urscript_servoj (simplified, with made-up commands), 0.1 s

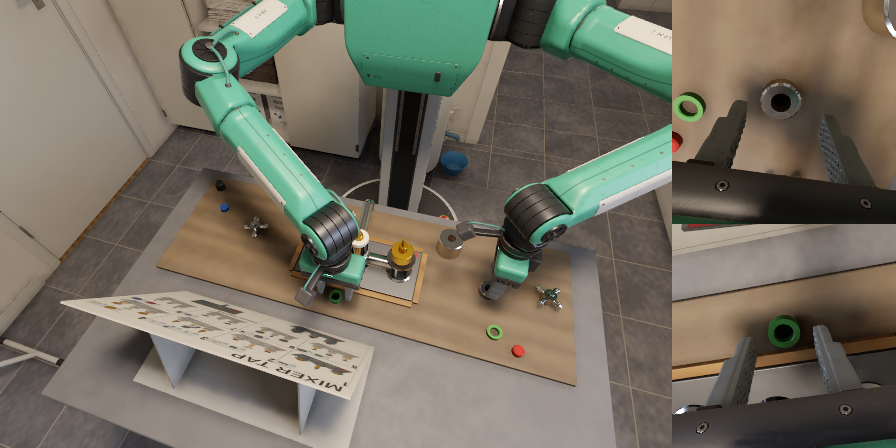R joints 94 12 -109 72 -81 74 57, 676 -26 44, 0 0 -100, 0 -100 0, 48. L joints 95 51 -106 105 -91 77 -41, 572 274 60, 0 0 -100, -100 8 0, 59. Torso joints 659. Base. Camera 993 107 730, -56 -21 -80, -30 95 -4
right: servoj([1.6327, 0.2115, -1.9095, 1.2511, -1.4091, 1.2842, 1.0034])
right: rq_move(145)
left: servoj([1.6507, 0.8940, -1.8550, 1.8280, -1.5822, 1.3401, -0.7202])
left: rq_move(119)
set_torso([0.659])
set_base([0.000, 0.000, 0.0000])

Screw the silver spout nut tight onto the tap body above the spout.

right: servoj([1.6140, 0.2079, -1.9165, 1.2433, -1.4205, 1.2693, 1.0035])
set_base([0.000, 0.000, 0.0001])
